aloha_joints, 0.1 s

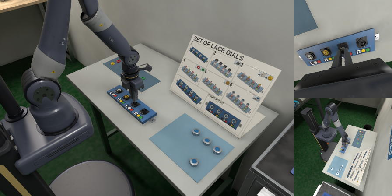R joints 9 37 112 1 30 -11, 398 -53 61, 1 1 -100, 1 -100 -1, 11. Torso joints 525. Base. Camera -6 -703 710, 45 61 -65, 77 -63 -6
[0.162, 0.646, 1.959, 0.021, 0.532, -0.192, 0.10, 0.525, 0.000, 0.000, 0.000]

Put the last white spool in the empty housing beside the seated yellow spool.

[0.161, 0.652, 1.960, 0.013, 0.526, -0.184, 0.08, 0.525, 0.000, 0.000, 0.000]
